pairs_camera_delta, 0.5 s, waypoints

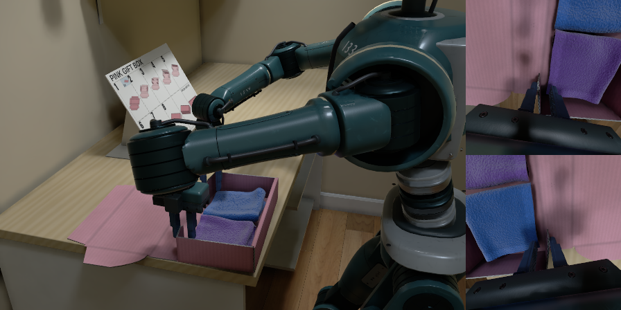R -55 76 1196, 2 90 44, -99 -5 13, 26. L -105 168 1012, 3 90 44, 93 13 -33, 25. Base. Camera 1441, -2 -90 -44

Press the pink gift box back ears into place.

R: position x=-4 y=-3 z=+1 rotation rx=-0.1 ry=+4.7 rz=+2.3 grip=+6 | L: position x=-4 y=-3 z=+1 rotation rx=+0.0 ry=-4.8 rz=-2.4 grip=+8 | base forward=+0 left=+0 turn_left=+0.0
